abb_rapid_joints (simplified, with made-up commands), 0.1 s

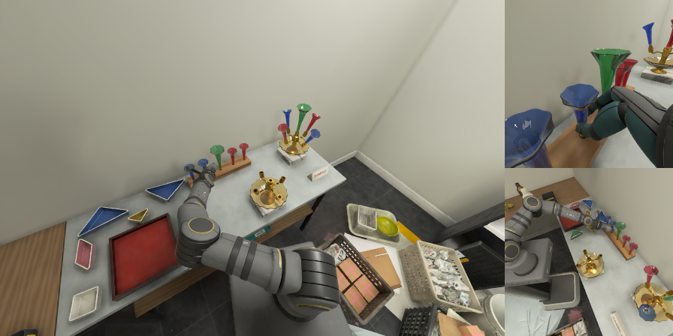R joints -70 77 -57 84 40 4 94, 642 270 80, 56 43 -71, 62 -79 1, 6, tips 13 25 104, 14 50 105, 5 37 58. Torso joints 579. Camera 36 183 768, 63 -16 -76, -21 -98 3
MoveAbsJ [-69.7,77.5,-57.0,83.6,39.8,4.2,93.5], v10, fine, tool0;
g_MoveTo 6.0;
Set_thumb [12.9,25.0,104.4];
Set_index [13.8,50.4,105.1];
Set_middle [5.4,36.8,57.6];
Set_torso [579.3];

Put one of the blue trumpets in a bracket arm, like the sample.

MoveAbsJ [-69.8,75.6,-57.2,84.4,39.3,4.6,92.6], v80, fine, tool0;
g_MoveTo 0.0;
Set_thumb [13.6,34.4,101.9];
Set_index [15.0,41.5,102.2];
Set_middle [5.4,36.8,54.6];
